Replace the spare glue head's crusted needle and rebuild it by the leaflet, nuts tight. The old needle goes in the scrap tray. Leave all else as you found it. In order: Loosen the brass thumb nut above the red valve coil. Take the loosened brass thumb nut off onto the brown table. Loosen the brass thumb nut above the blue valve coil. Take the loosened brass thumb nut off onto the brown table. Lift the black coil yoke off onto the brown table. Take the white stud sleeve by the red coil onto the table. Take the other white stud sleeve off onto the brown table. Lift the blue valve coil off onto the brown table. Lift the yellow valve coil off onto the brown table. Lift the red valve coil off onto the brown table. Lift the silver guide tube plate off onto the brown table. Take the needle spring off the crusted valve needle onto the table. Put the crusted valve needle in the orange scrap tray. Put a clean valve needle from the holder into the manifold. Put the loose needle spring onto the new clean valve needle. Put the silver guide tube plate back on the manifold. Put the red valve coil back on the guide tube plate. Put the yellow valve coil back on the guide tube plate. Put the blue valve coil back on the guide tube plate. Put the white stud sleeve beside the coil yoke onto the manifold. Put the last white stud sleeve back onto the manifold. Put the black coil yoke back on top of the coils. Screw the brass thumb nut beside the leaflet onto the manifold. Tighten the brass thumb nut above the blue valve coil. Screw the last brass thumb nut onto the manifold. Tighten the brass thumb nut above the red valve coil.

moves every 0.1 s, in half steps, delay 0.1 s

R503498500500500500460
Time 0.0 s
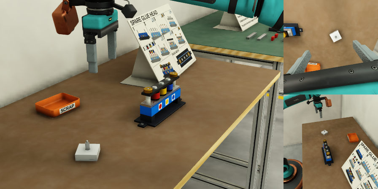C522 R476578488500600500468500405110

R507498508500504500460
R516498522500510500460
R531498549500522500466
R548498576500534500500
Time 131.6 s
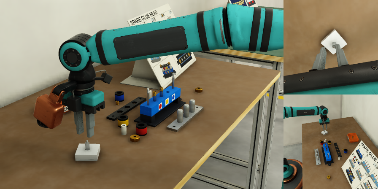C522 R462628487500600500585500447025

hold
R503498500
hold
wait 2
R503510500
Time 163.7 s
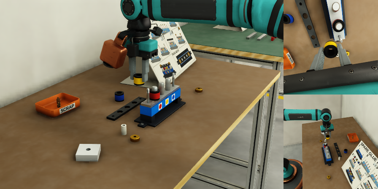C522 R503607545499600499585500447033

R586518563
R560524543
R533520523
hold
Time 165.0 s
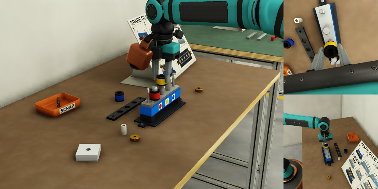C522 R517615556500600500585500447033

R502546497
R501536498
hold
R501506498
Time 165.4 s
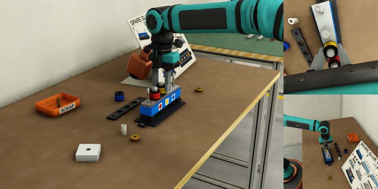C522 R517623556500600500585500447033

hold
hold
R501500498500500500515
hold
hold
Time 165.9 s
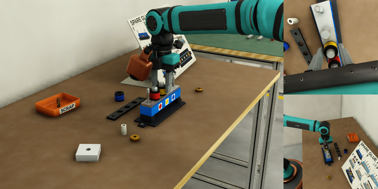C522 R517624556500600500585500447048

hold
R502486497
R502466497
R492440504
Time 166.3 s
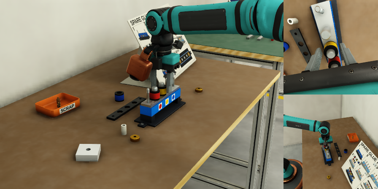C522 R517622556500600500585500447048

R475420516
R448426536
R419450557
R397478573
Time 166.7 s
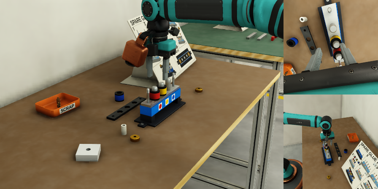C522 R512611559500600500585500447048

R386502581
R386520581
R390540579
R402564569
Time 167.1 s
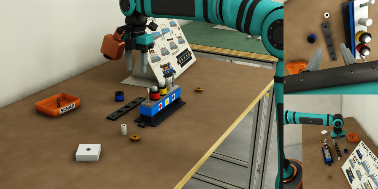C522 R492613574501600499585499447048

R416590557
R443598539
R466590522
R487564508
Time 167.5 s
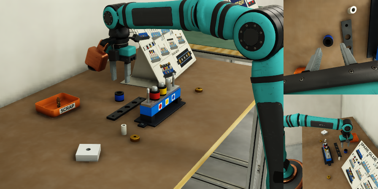C522 R480628583501600499585499447048

hold
R501510498
hold
hold
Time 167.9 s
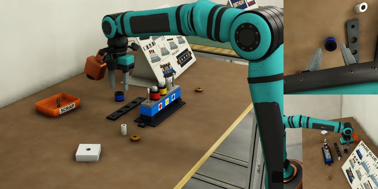C522 R480633583500600500585500447048

hold
R501510498
R502522497
R502536497
R501538498
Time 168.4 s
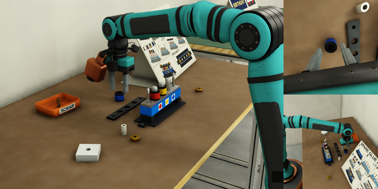C522 R480635583500600500585500447048

R501530498
R500520497
hold
hold
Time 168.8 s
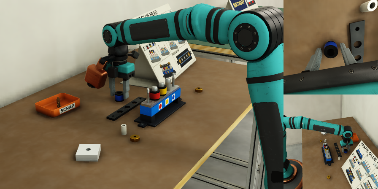C522 R480640583500600500585500447048

hold
R501496498500500500460
R501496498500500500460
R501496498500500500463
